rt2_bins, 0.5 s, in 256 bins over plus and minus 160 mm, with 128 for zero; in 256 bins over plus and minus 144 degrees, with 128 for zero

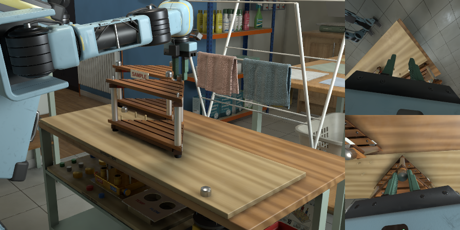R 633 -82 222, 1 0 -100, 20 -98 0, 26. L 412 365 272, 0 -1 -100, 80 60 0, 35. Base. Camera -312 -1144 510, 62 73 -29, 76 -65 0

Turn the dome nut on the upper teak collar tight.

0 128 128 128 128 128 122 254 128 128 128 128 128 128 173 128 128 128
